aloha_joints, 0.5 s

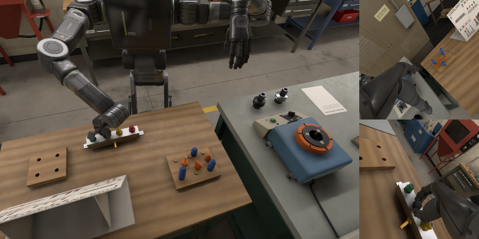R joints 86 14 -112 68 -83 104 4, 458 -157 901, 0 -1 -100, -64 -77 0, 19, tips 15 30 124, 24 64 125, 6 65 125, -10 43 56, -22 42 51. L joints 103 86 -63 128 91 -93 41, 335 352 1223, 0 0 -100, -100 0 0, 96, tips 15 12 123, 21 -106 124, 4 -106 125, -13 -107 122, -28 -104 102. Torso joints 362. Base. Camera 967 98 1640, -62 9 -78, 7 100 6
[1.797, 1.500, -1.096, 2.229, 1.580, -1.631, 0.721, 1.00, 0.015, 0.012, 0.123, 0.021, -0.106, 0.124, 0.004, -0.106, 0.125, -0.013, -0.107, 0.122, -0.028, -0.104, 0.102, 1.503, 0.240, -1.955, 1.191, -1.444, 1.820, 0.072, 0.20, 0.015, 0.030, 0.124, 0.024, 0.064, 0.125, 0.006, 0.065, 0.125, -0.010, 0.043, 0.056, -0.022, 0.042, 0.051, 0.362, 0.000, 0.000, 0.000]

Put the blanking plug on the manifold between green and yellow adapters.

[1.796, 1.502, -1.097, 2.228, 1.580, -1.629, 0.718, 1.00, 0.015, 0.012, 0.123, 0.021, -0.106, 0.124, 0.004, -0.106, 0.125, -0.013, -0.107, 0.122, -0.028, -0.104, 0.102, 1.402, 0.386, -1.756, 1.004, -1.072, 1.688, 0.859, 0.04, 0.018, 0.047, 0.119, 0.022, 0.054, 0.122, 0.006, 0.055, 0.122, -0.010, 0.043, 0.056, -0.021, 0.042, 0.051, 0.362, 0.000, 0.000, 0.000]
